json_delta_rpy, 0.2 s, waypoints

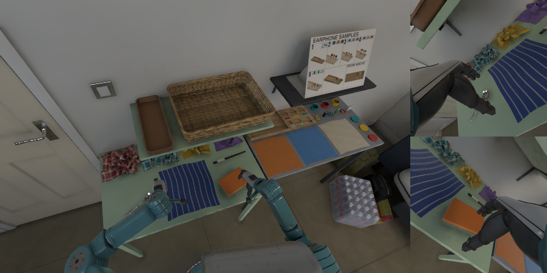R 442 -258 133, 0 0 -100, 100 1 0, 85, tips 15 -1 126, 21 96 126, 4 100 126. L 496 139 189, 0 0 -100, -100 -4 0, 85, tips 15 1 126, 21 -96 126, 4 -100 126. Base. Camera 156 110 1095, 53 -23 -81, -32 -95 6

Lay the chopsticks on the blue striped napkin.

{"right": {"position": {"x": 30.7, "y": 1.3, "z": -6.5}, "rotation": {"roll": 0.0, "pitch": -0.1, "yaw": 0.7}, "grip": 0.86, "thumb": {"thumb_x": 0.0, "thumb_y": 5.2, "thumb_z": 0.4}, "index": {"index_x": 0.0, "index_y": -2.4, "index_z": 0.0}, "middle": {"middle_x": 0.0, "middle_y": -2.5, "middle_z": -0.5}}, "left": {"position": {"x": 6.1, "y": 13.5, "z": -14.4}, "rotation": {"roll": 0.0, "pitch": 0.0, "yaw": 2.1}, "grip": 0.87, "thumb": {"thumb_x": 0.0, "thumb_y": -4.2, "thumb_z": 0.4}, "index": {"index_x": 0.0, "index_y": 1.7, "index_z": 0.5}, "middle": {"middle_x": 0.0, "middle_y": 2.5, "middle_z": -0.5}}}
